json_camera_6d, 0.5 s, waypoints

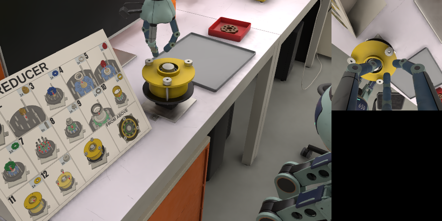R -21 -177 1010, 0 78 62, 29 -59 75, 31, tips 0 -23 147, 20 12 146, -20 12 146. Base. Camera 657, 0 -79 -61
{"arm": {"position": [-0.021, -0.177, 1.010], "rotation": [-0.957, -0.182, 0.226, 0.290, -0.593, 0.751], "gripper": 0.031, "thumb": [0.000, -0.023, 0.147], "index": [0.020, 0.012, 0.146], "middle": [-0.020, 0.012, 0.146]}, "base": [0.000, 0.000, 0.000]}

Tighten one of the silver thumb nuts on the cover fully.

{"arm": {"position": [0.005, -0.177, 1.009], "rotation": [-0.643, 0.477, -0.599, -0.766, -0.396, 0.506], "gripper": 0.031, "thumb": [0.000, -0.024, 0.146], "index": [0.020, 0.012, 0.146], "middle": [-0.020, 0.012, 0.146]}, "base": [0.000, 0.000, 0.000]}
